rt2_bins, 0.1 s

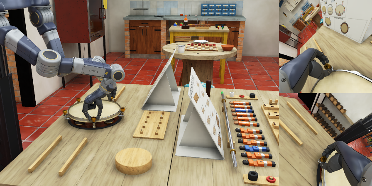R 486 -147 72, 0 0 -100, -97 -24 0, 21, tips 15 29 125, 24 65 126, 6 65 126, -10 40 66, -21 39 60. L 486 141 71, 0 0 -100, -16 -99 0, 22, tips 15 -28 125, 24 -65 126, 6 -65 125, -10 -40 66, -21 -39 59. Base. Camera 963 -1412 654, -19 93 -33, 98 20 -1

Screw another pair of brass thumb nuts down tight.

0 128 128 128 128 128 127 207 128 128 129 128 124 129 128 126 129 127 128 128 128 128 128 129 128 128 128 128 126 251 128 131 127 128 123 127 128 122 127 128 128 128 128 128 128 128 128 128
